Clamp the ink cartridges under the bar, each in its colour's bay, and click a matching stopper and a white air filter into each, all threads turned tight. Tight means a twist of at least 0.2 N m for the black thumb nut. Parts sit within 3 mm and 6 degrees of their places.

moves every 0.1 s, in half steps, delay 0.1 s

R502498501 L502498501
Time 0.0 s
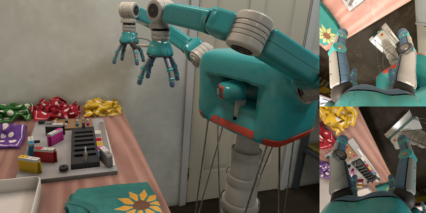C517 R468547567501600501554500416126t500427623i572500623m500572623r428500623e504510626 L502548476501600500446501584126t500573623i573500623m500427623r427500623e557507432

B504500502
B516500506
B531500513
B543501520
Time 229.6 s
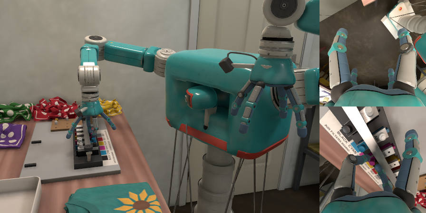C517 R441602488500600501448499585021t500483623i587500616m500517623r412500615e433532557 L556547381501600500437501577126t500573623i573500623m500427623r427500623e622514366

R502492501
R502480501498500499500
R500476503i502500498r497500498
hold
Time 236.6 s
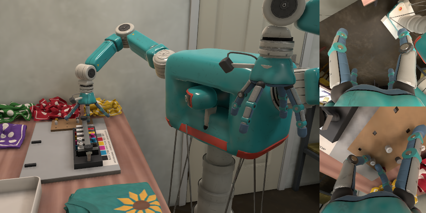C517 R422612552500600501471499596017t500485623i593500611m500516623r408500612e462521599 L556547381501600500437501577126t500573623i573500623m500427623r427500623e622514366

Rt500505500m500494500r497500497
R502498501500498500500t500505500m500494500
Rt500501500m500497499
Rt500508494i501500499m500486491r499500499
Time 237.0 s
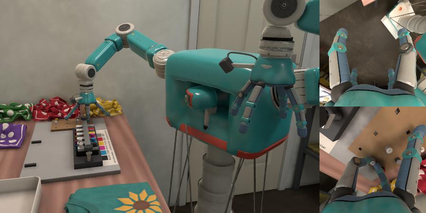C517 R422611552500600501468499595009t500489624i593500611m500512625r406500611e462521599 L556547381501600500437501577126t500573623i573500623m500427623r427500623e622514366

Rt500516489i499500501m500475482r501500501
Rt500521484i496500503m500471476r504500503
R500496500t500521486i495500504m500472478r505500504
R500480500i495500504r505500504
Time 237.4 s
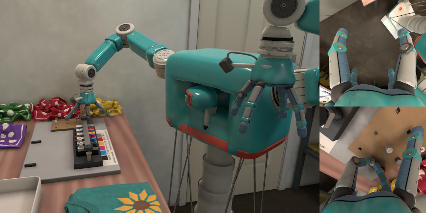C517 R422611552500600501468499595006t500490622i590500614m500509622r409500613e462521599 L556547381501600500437501577126t500573623i573500623m500427623r427500623e622514366

R500460500i495500504r506500504
R501436498i497500502r504500503
R503420492e522494513
R504416471i499500501r502500501
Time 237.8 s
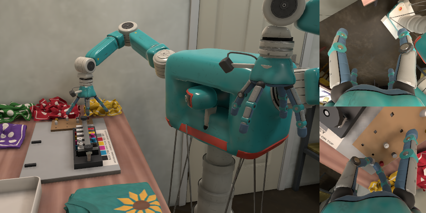C517 R422602552500600501468499595006t500490622i585500617m500509622r415500617e465519601 L556547381501600500437501577126t500573623i573500623m500427623r427500623e622514366

R508426444i498500501r501500500
R513456416
R515484396r503500502
R516498384i497500501r505500503
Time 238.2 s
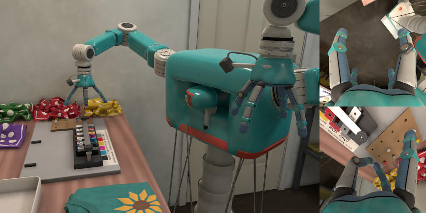C517 R424590537500600500468500595006t500490622i583500618m500509622r416500618e462520599 L556547381501600500437501577126t500573623i573500623m500427623r427500623e622514366

R517498382
R516498384i496500502r502500501
R516498384i495500502r501500500e434516407
R517498382e441514400
